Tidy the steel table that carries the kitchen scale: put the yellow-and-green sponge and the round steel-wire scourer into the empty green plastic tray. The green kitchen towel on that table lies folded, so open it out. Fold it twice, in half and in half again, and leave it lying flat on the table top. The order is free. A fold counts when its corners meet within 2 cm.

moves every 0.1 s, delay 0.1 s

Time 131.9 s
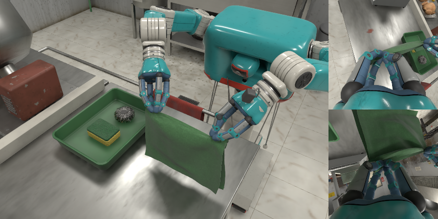C541 R494615385502562421538427443000t500492624i508500625m500506627r492500625e497605495 L530617360426562472433427513000t500505624i509500624m500491624r495500623e628609408

R503505506501500500500 L506506504
R506513512 L509514510501499499500
R509517517502500499500e479499518 L513518514503500498500
R511516521503500497500e481496518 L514516518503500497500
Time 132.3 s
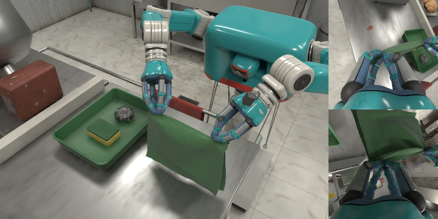C541 R496619387503563422538427443000t500492624i508500625m500506627r492500625e494605498 L532621363427563472433427512000t500505624i509500624m500492624r495500623e632610407

R513514523504500497500 L516515520504500497500
R514514524505500497500 L517513521505499497500
R514516524505500497500 L517517521505499497500
R514518524505500497500 L517519522505500497500
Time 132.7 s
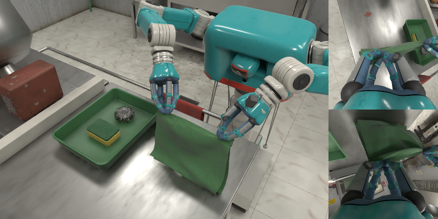C541 R502626396506567426534429438000t500492624i508500625m500506627r492500625e487604505 L538628372430567476430429507000t500505624i509500624m500492624r495500623e641612404

R514521525505500497500 L517520522505500496500
R515522525506500496500 L517522522505500496500e519502498
R515523525506501496500 L517523523505500496500
R515523525505501497500e492499512 L518524523505500496500
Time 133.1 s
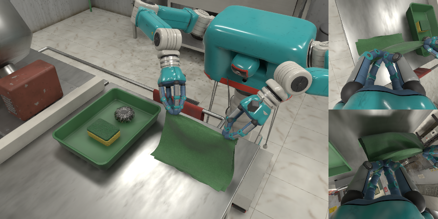C541 R508636406509572431531432433000t500492624i508500625m500506627r492500625e481604511 L544638382433572482427432503000t500505624i509500624m500492624r495500623e649613403

R515523525505500497500e492500512 L517524522505500496500
R514523524506500496500e493502509 L517524522506499496500
R514524524507500496500 L517524522506499496500
R515525524507500496500 L517525522506500496500
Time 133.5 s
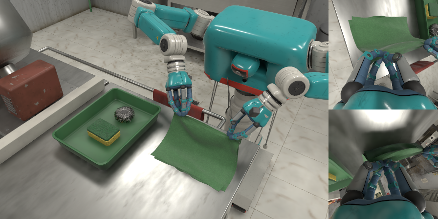C541 R514647416513577437527436428000t500492624i508500625m500506627r492500625e478605515 L550649391437577487423436497000t500505624i509500624m500492624r495500623e655615402

R515525524506500496500 L516525522506500496500
R514523524506500496500 L516524521506500496500
R512521522506500496500 L514522519505500496500
R510518518505500497500 L513518516505500496500
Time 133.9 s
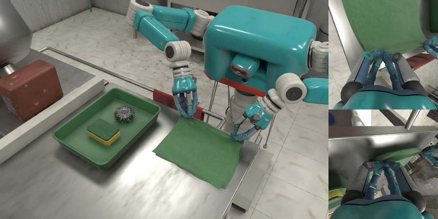C541 R521658425517581444524441423000t500492624i508500625m500506627r492500625e476607517 L557660401441581494420441492000t500505624i509500624m500492624r495500623e660619401

R506510511 L508510509
hold
R500499502501500500500
L502499500
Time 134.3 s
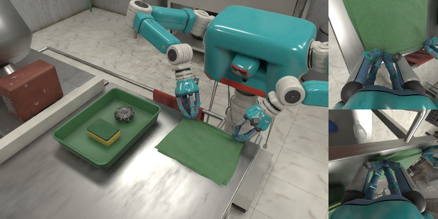C541 R523662429519582446523443421000t500492624i508500625m500506627r492500625e475609518 L559664404443582497418443491000t500505624i509500624m500492624r495500623e662620401

hold
Rt500523484i466500472m500462469 Lt500477483i468500475m500532474
R500497501t500515489i475500480m500474481r526500480 L501497500t500485489i477500483m500524483r520500484
R501496500t500500496i495500493m500496493r505500493 L500496501t500501496i495500494m500505494r501500495
R501495500t500489500i510500498m500513498r490500498 L500495501t500511499i509500499m500491499r487500500
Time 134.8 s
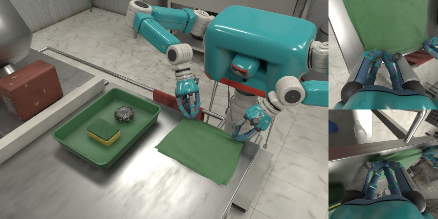C541 R523662429519582447523444421001t500492623i508500625m500506627r492500625e475609518 L559663404443582497418443491001t500506623i509500624m500491624r495500622e662620401

R502495500t500488500i513500499m500518498r488500498 L500495502t500513500i511500500m500488499r484500501
R502495500t500488501i514500500m500516497r487500499 L499496502t500515501i511500501m500488501r485500503
R503495500t500495501i508500501m500508499r492500501 L499496502t500507501i506500501m500493501r492500502
R503495500i502500501m500501500r497500501 L499495502m500498501r498500501
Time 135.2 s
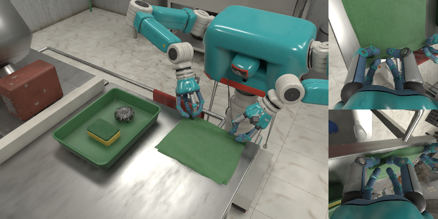C541 R524660428519583447523444420027t500480623i519500622m500521623r481500622e475608518 L559662405444582497418444490026t500520623i519500623m500481623r481500623e661620401

R503494500t500501500r500500501 L499493503t500499500
R503485503m500498500e502491503 L501486504i499500500
R503477505499498501500r501500500e502487506 L503478504499499500500
R501478503499494505500 L500475497495496498500
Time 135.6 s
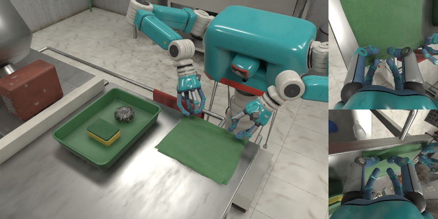C541 R525656429519582447523444421027t500480623i520500623m500520623r480500623e476607518 L558658406444582497418444490027t500520623i520500623m500480623r480500624e661618402

R498484499499489509500 L494479488491493496500
R495490495498487511500 L489487480489491494500
R495493495498486512500 L487491476487489493500e474485504
R495495495498486512500 L487493475486489493500e471486505
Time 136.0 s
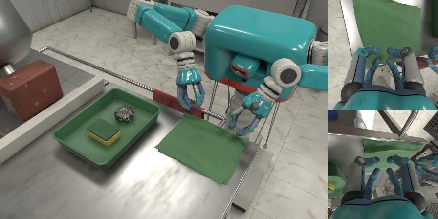C541 R524651428517584448542446427026t500480623i520500623m500520623r480500623e477603518 L556652399450585480416448488027t500520623i519500623m500480623r480500623e656612403

R495496495498486512500 L486493475486489494500e470488506
R494497494498486512500 L486494474486489494500
R494497494498485512500 L486495474486489494500
R494497494498486512500 L484499471489488494500
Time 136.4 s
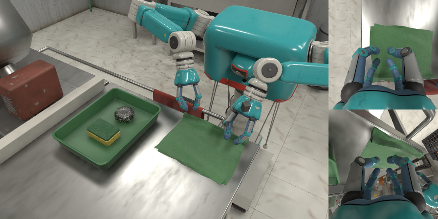C541 R521650425512585449566454440026t500480623i520500623m500520623r480500623e479603516 L550649387464582456413453485027t500520623i519500623m500480623r480500623e643607405

R495498494498486512500 L481504467492486495500
R495498494498486512500 L477510464495484498500
R494497494498486512500 L476514464498484500500
R494497494498486512500 L479517467499486500500
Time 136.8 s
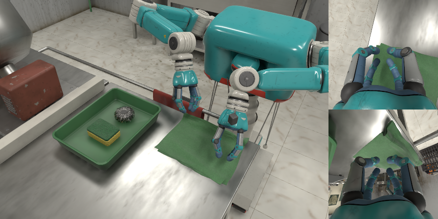C541 R518649423508586449584466457026t500480623i520500623m500520623r480500623e480604514 L541652372479579442415456471027t500520623i519500623m500480623r480500623e627609409

R495497495498486511500e503498497 L483518473500489500500
R495497495498486511500e503497498 L489518483500494500500
R495497495498486512500 L494517491
R495497494498486512500 L499510496
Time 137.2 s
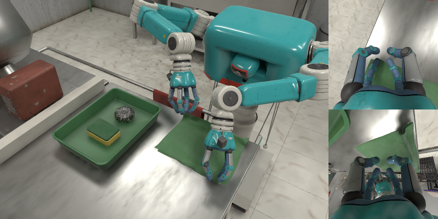C541 R516648420504585448595481477026t500480623i520500623m500520623r480500623e481603513 L535661362488579440419457460027t500520623i519500623m500480623r480500623e611617415

R494497494498486512500 L500503499
R494498495498486512500
R494498495498486512500
R494497494498486512500
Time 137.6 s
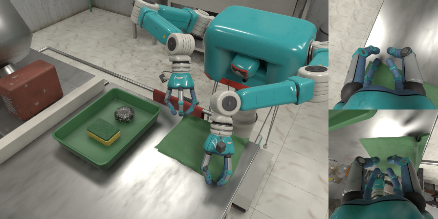C541 R513648417500584446600498498026t500480623i520500623m500520623r480500623e482604511 L534663361488579440419457460027t500520623i519500623m500480623r480500623e610619415

R495497494498486511500
R495497495498486511500
R494497495498486512500
R494497494498486512500
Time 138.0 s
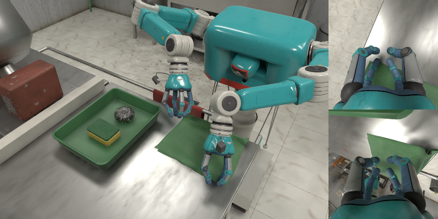C541 R510647414497583444597516519026t500480623i520500623m500520623r480500623e482605510 L534663361488579440419456460027t500520623i519500623m500480623r480500623e610619415

R494497494498486512500
R494498493498486512500e501500499
R493499491498486512500e501501499
R489501486498487511500e503504494
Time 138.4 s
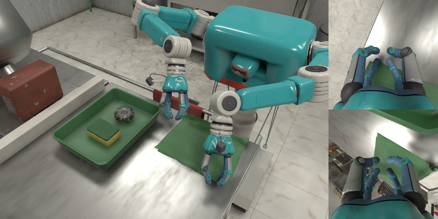C541 R507647411495581441587533538026t500480623i520500623m500520623r480500623e482605510 L534663361488579440419456460027t500520623i519500623m500480623r480500623e611619415

R484505480498490510500
R480510472499497506500
R478515467499504503500
R479517468499506501500
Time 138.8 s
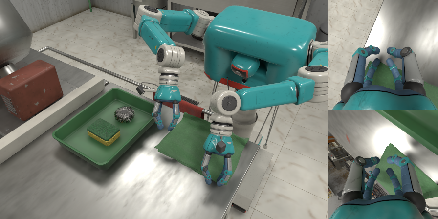C541 R499651401492579439578543545026t500480623i520500623m500520623r480500623e485609505 L534663361488579440419456460027t500520623i519500623m500480623r480500623e610619415

R482517474500505500500
R489517483500503500500
R495517491
R498510497
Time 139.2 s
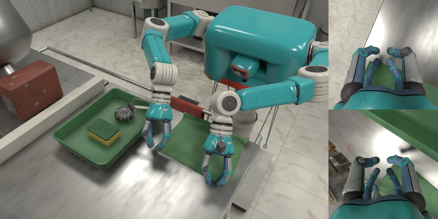C541 R493659391488579440581543541026t500480623i520500623m500520623r480500623e491617495 L534663361488579440419456460027t500520623i519500623m500480623r480500623e611619415

hold
hold
hold
R500502500 L501502502
R500506500 L501506503
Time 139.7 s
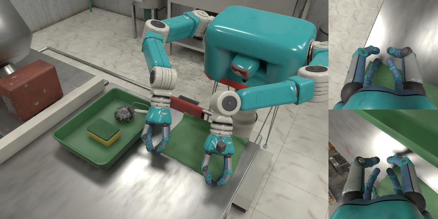C541 R492661390488579440581543540026t500480623i520500623m500520623r480500623e492619495 L534663361488579440419456460027t500520623i519500623m500480623r480500623e611619415

R500508500 L501508502
R500507500e501500500 L501507502
Re501499500 L501504502
Lr499500500
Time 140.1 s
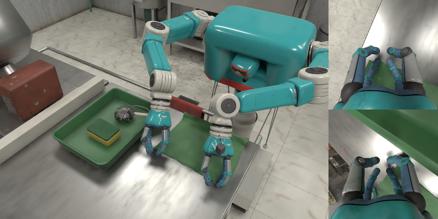C541 R492664390488579440580544540025t500480623i519500623m500519622r480500623e492620494 L535665362487579439419456460024t500520623i519500623m500482623r481500623e611620414

Rm500502501 L500502500500499500500m500496501
R500502500
Ri502500501m500503502 Lm500494502r497500501
Ri503500501m500504502
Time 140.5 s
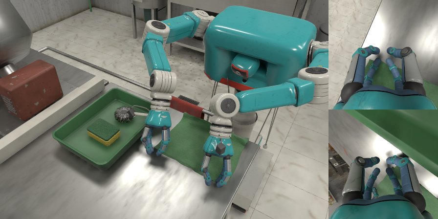C541 R492664390488579440581544540024t500480623i518500623m500518622r480500623e492620494 L535666362488578439420456459023t500520623i519500623m500483622r482500623e611620414

L502502499m500493502
Rm500505502 L505502497m500493503r496500501
Ri504500501 L507502496m500492503
Rm500506502 L507502496
L507502496m500492503r497500501
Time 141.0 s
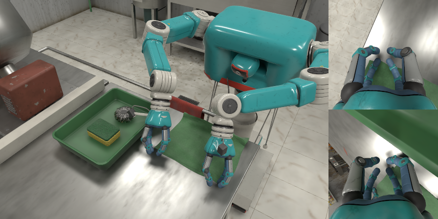C541 R492664390488579439581544540024t500480623i518500623m500518622r480500623e492620494 L536665362487578439420456460024t500520623i519500623m500482622r481500623e612620413

L507502496
Rm500507502 Lm500492503
Ri504500502m500507503 Lm500492503
Lm500491503
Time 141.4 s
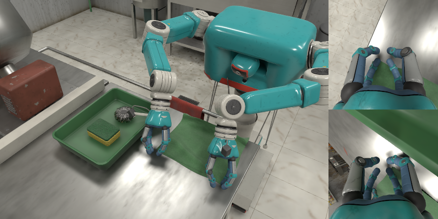C541 R492664390488579439581544540024t500480623i519500623m500518622r480500623e492620494 L538665361487578439420456459025t500520623i519500623m500482623r480500623e614620412

Rm500507503
Ri504500501m500507502 L502502498r498500501
Rm500508502 L504502497m500491503
L506503496
Ri505500502 L505503497m500491503
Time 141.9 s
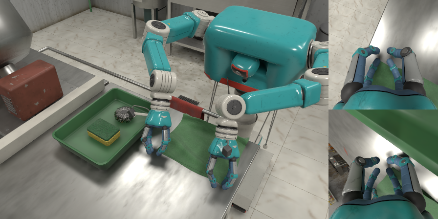C541 R492664390488579439581544540025t500480623i519500623m500519623r480500623e492620494 L538665360487578439420456459026t500520623i519500623m500481623r479500623e615620412

Rm500508503 Lr499500501
R500503501 Lm500490503
hold
Lr499500501
R500501501t500504500i498500501m500500501r504500500 L502501499t500496500i496500500m500499502r504500500
R500491501i495500500m500496500r505500500 L503491500i495500500m500503501r505500500
R504480502t500504500i494500500m500495500r505500500 L503479503500501500500t500495500i495500500m500504500r506500499
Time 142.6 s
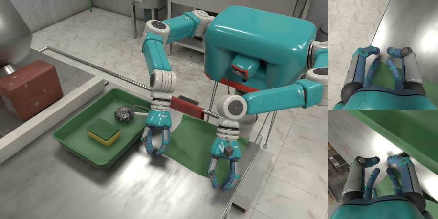C541 R492663390488579439581544540025t500481623i520500624m500519623r480500623e492619494 L539665360487579439420456459025t500519623i519500623m500481623r481500624e615619411

R520474506502497500500t500504500i493500499m500494499r505500500 L506475520501505500500t500495500i495500500m500507499r506500499
R538479511505495499500t500504500m500495499r504500500 L511481539502508499500t500495500i496500500r504500500
R548489512506493499500t500505498i491500496m500491496r508500496 L514490548503509499500t500495498i492500496m500510496r508500496
R546499511506493499500t500502500i498500500m500498500r502500500 L514496550504510499500t500499500i498500500m500502500r501500500
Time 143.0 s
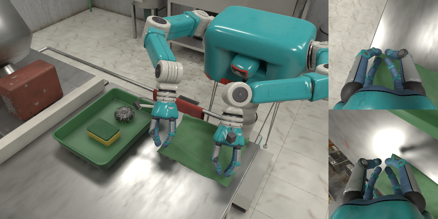C541 R500656392490581442579541545014t500486623i513500623m500514623r486500623e493614494 L542658368484580441417457464013t500513623i513500623m500487623r487500623e622613410

R530509504505496499500t500505498i492500496m500492497r509500496 L514497551504511499500e522486496
R514515497t500500502i502500502m500502502r498500502 L514497551503510498500t500501501r498500502e517488498
R504512497501499500500t500504498i494500497m500494497r506500497 L513499550503510498500e513491499
R500505499t500498501i504500502m500503502r497500502 L512503546504510498500m500499500
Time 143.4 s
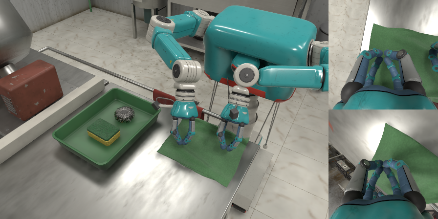C541 R514659394495585447577537552005t500490622i508500621m500509622r492500621e497614492 L547656389477582448412460475009t500512623i511500623m500489623r488500623e631608408

Rr497500501 L506510527503507499500
L501516508
Rr498500501 L498513500
L499504500
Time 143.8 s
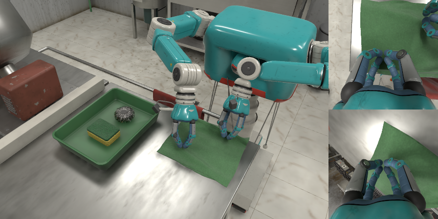C541 R514660393495585447576537553009t500489623i511500623m500511623r489500623e497615491 L550661401474585454409462482010t500512623i511500623m500489623r488500623e634608407

hold
hold
hold
hold
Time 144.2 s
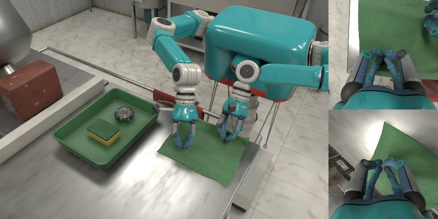C541 R514660393495585447576537553010t500488623i512500623m500511623r488500623e497615491 L550662401474585454409462482010t500512623i511500623m500488623r488500623e633609407

R501503501 L501503500
R501508501 L500508500
R500511501 L500511501
R500509501 L500509501
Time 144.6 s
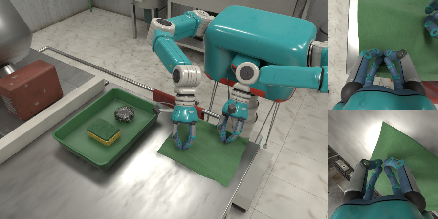C541 R514662393495585447576537553010t500488623i512500623m500511623r488500623e497616491 L550664401474585454409462482010t500512623i511500623m500488623r488500623e633610406

R501505501e501499500 L501505501
R501502501m500501500e501499499
hold
Lm500498501r498500501
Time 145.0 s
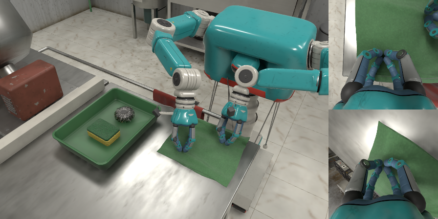C541 R514664394495585447576538553008t500488623i511500623m500510623r488500623e497616491 L550666401474584453409462482009t500512623i511500623m500490622r490500623e633611406

R500501501500501500500m500503501 L500502499500501500500m500497502r497500501
R497501502500503500500i502500501 L498502491500503500500
R493501503500505500500 L496502482500506499500
R491501504500507500500i503500501 L494502476500507499500m500496502r497500502
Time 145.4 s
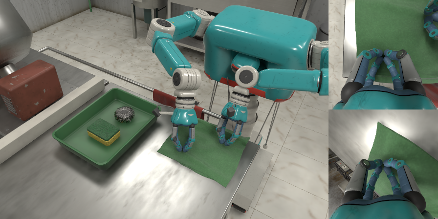C541 R514665394494585447577538551009t500488623i510500622m500510622r488500623e496616491 L549666400472584454409462484008t500512623i511500623m500490622r490500622e633611406

R492501505500508500500m500503502 L493502475500508500500r496500502
R493501506501509500500i504500502m500504502 L493502475500508500500m500495502
R495501507501509500500 L492502475500508500500
R497501509500509500500 L490502475500509500500r496500502
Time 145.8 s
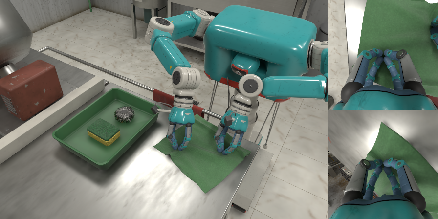C541 R510665396488585448582537542009t500488623i510500622m500510622r488500623e495615493 L546666390468584457408462494008t500512623i511500623m500490622r489500623e635614405

R500501511500510500500i504500502m500505502 L488502476500510499500m500495503r496500502
R504501513501511500500 L487502477500511499500
R508501516501512500500i505500502e502488503 L486502479500512500500m500494503
R513501518501512500500 L485502483500512500500r496500502
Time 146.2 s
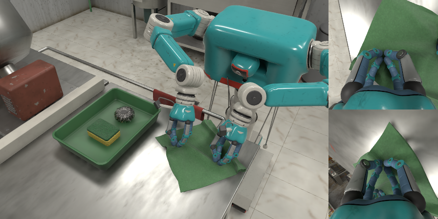C541 R510664400481584450588537530009t500488623i511500623m500511623r488500623e495613494 L541666380462585462408462507009t500512623i511500623m500489623r489500623e633617405

R517501519501512500500 L484502487499512500500
R519502518501512500500i505500502m500505503 L485502492499511500500
R520502517501511500500 L486502496500511500500r496500502
R520502516501510500500 L487502500500510500500m500493502
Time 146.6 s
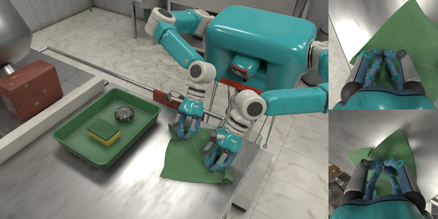C541 R517664407473585454592537514009t500488623i511500623m500511623r488500623e497608494 L534666375456584469410462523009t500512623i511500623m500489623r489500623e629620405

R518502513501508500500 L489502501500508500500
R512502508501505500500m500506502 L494502501500505500500
R505502504 L498502500r495500502
hold
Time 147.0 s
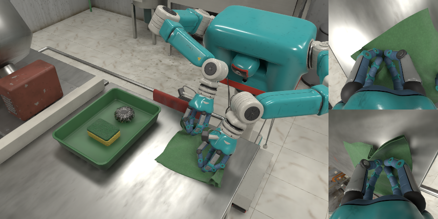C541 R523664412468584457593538504009t500488623i512500623m500511623r488500623e500605493 L530666375453584474414462533010t500512623i511500623m500489623r489500623e625622406

hold
Rm500506502
R500500502t500496500i509500502m500511502r496500500 L500501500t500504500i505500500m500489502r491500501
R500490501t500487500i519500501m500521501r487500500 L500491500t500513500i513500500m500478501r481500501
R500479500501502498500t500481500i530500500m500532499r479500500 L501481500501499499500t500519500i521500500m500467500r470500499
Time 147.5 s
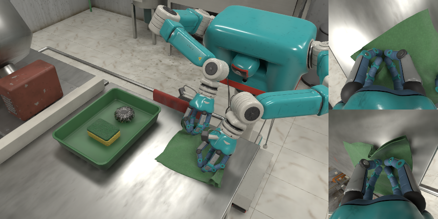C541 R523664412468585458593537504014t500486623i514500623m500514623r487500623e500605493 L530666375453584475414462534014t500514623i513500623m500487623r486500623e625622406

R499477499501507494500t500482500i525500498m500526498r481500500e504490502 L504476504506497499500t500518500i519500500m500470498r474500498
R497483499501512491500i510500499m500509499 L507478508511495499500t500511500m500491499r490500499
R497489497502514489500i499500500m500498500 L509485509514494498500i506500500m500503500r501500500
R497493496502515488500 L510491509515493498500m500508501
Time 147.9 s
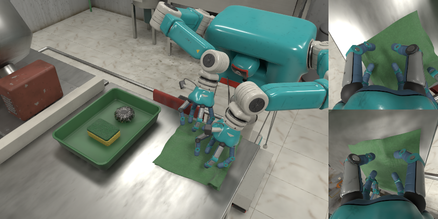C541 R523657412471588463596528493059t500467623i538500623m500539623r468500623e501602494 L532657377455588482412460525061t500533623i532500623m500459623r462500622e625618407

R497495497502515488500m500496500 L510493509515493498500
R497495497502514488500i498500500 L510493509515493498500m500503500
R497495497502514488500 L510494509515493498500
R496496497502514489500 L510495509515493498500
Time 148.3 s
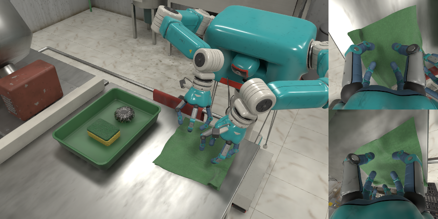C541 R521655410481594471596511473055t500466623i534500624m500534623r466500623e502605492 L536655381459591498409460506055t500534623i533500623m500466623r466500623e625618407

R497496497502515489500 L510495509515493498500
R497496497501515488500 L510495509515493498500
R497497498501514488500 L510495509515493498500
R496497498502514489500 L510495508514493498500
